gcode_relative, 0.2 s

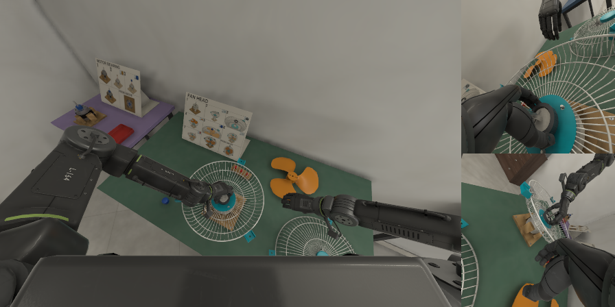R 313 -252 152, 26 -4 -96, 25 97 3, 46, tips 13 10 105, 17 69 105, 4 69 105, -11 69 102, -23 71 92. L 359 31 130, 0 -3 -100, -57 82 -2, 50, tips 13 -8 105, 20 -70 105, 5 -70 105, -8 -34 53, -17 -33 48. Base. Head 0 54. Camera 125 -1 790, 58 0 -81, 0 -100 0

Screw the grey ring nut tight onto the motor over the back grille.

T1 G91 G1 X0.0 Y0.3 Z0.0 A0.0 B0.0 C0.0 S46.2
T2 G91 G1 X-0.3 Y0.9 Z-0.4 A-1.1 B-1.1 C-23.4 S35.3
T2 M100 (thumb) 0.3 -1.3 -1.0
T2 M100 (index) -0.2 1.7 -0.2
T2 M100 (middle) -0.1 1.7 -0.3
T2 M100 (ring) 0.0 0.0 -1.2
T2 M100 (little) -0.5 0.0 -1.6
